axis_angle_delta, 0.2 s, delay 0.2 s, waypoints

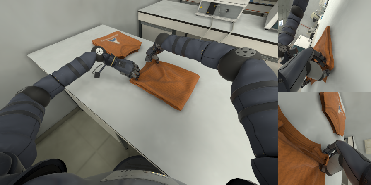R 744 -43 20, 24 -34 -91, 69 72 -8, 29, tips 14 22 124, 21 66 125, 4 68 125, -13 65 122, -27 71 109. L 572 79 19, 28 -38 -88, 36 89 -27, 17, tips 14 -31 124, 20 -66 126, 4 -60 125, -13 -56 121, -28 -63 109. Base. Head 5 52. Camera 124 7 456, 61 5 -79, 9 -100 0

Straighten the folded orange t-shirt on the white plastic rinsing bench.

right position: -0.3 -0.5 -0.2; rotation: -0.68 0.73 0.00 1.3; gripper: 1.7; thumb: 0.1 0.6 0.0; index: 0.0 -0.8 0.0; middle: 0.0 -0.6 0.0; ring: 0.0 -1.0 0.0; little: 0.0 -0.8 0.0
left position: -0.1 -0.6 -0.1; rotation: -0.95 0.25 -0.20 0.4; gripper: 0.3; thumb: 0.1 -0.7 0.0; index: 0.0 0.9 0.0; middle: 0.0 0.9 0.0; ring: 0.0 0.9 0.1; little: 0.0 1.0 0.0
base: 0.0 0.0 0.0
head: -1.0 -0.1
